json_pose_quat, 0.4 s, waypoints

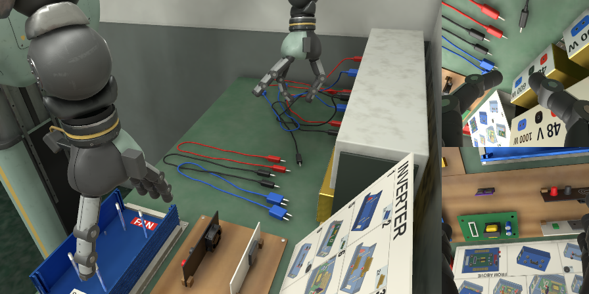R 474 -281 215, 0 0 -100, 0 100 0, 126, tips 0 -75 145, 23 74 147, 0 74 147, -23 74 147. L 588 235 176, 10 -34 -94, 90 44 -6, 25, tips 0 23 145, 23 -103 129, 0 -20 146, -23 -103 129. Base. Camera 759 -522 567, -38 73 -57, 91 42 -7
{"right": {"position": [0.474, -0.281, 0.215], "rotation": [0.001, 0.000, -1.000, 0.000], "gripper": 0.126, "thumb": [0.000, -0.075, 0.145], "index": [0.023, 0.074, 0.147], "middle": [0.000, 0.074, 0.147], "ring": [-0.023, 0.074, 0.147]}, "left": {"position": [0.588, 0.235, 0.176], "rotation": [0.133, 0.516, 0.838, -0.120], "gripper": 0.025, "thumb": [0.000, 0.023, 0.145], "index": [0.023, -0.103, 0.129], "middle": [0.000, -0.020, 0.146], "ring": [-0.023, -0.103, 0.129]}, "base": [0.000, 0.000, 0.000]}

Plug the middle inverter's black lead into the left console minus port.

{"left": {"position": [0.584, 0.220, 0.124], "rotation": [0.123, 0.576, 0.798, -0.130], "thumb": [0.000, 0.023, 0.146], "index": [0.023, -0.102, 0.129], "ring": [-0.023, -0.102, 0.129]}}
